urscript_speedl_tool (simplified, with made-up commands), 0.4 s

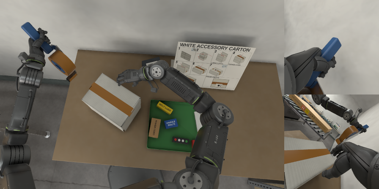R -77 781 318, -31 95 1, -95 -31 -1, 58, tips 13 6 105, 17 76 105, 4 77 105, -11 76 102, -23 79 90. L -385 576 464, 60 -6 80, 78 -16 -60, 0, tips 30 -57 87, 17 -39 94, 4 -25 70, -7 -22 71, -17 -28 73. Base. Camera 1066, 0 95 32, 100 0 0

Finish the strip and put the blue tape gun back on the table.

right: speedl(in_tool([-0.023, -0.008, 0.044, -0.04, 0.28, 0.48]), a=5)
right: rq_move(174)
right: set_thumb([0.000, 0.034, 0.000])
right: set_index([0.000, -0.037, 0.000])
right: set_middle([-0.001, -0.037, 0.000])
right: set_ring([0.000, -0.039, 0.000])
right: set_little([0.000, -0.038, 0.002])
left: speedl(in_tool([-0.016, 0.206, -0.042, -0.55, -1.14, 0.96]), a=5)
left: rq_move(255)
left: set_thumb([0.000, 0.000, 0.000])
left: set_index([0.000, 0.000, 0.000])
left: set_middle([0.000, 0.000, 0.000])
left: set_ring([0.000, 0.000, 0.000])
left: set_little([0.000, 0.000, 0.000])
set_base([0.000, 0.000, 0.000])
